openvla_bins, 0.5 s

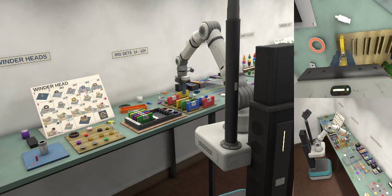R 257 -42 1683, 8 96 28, 56 19 -81, 21. Base. Camera 509, -8 -95 -28

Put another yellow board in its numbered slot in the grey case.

128 128 128 128 128 128 0 128 128 128
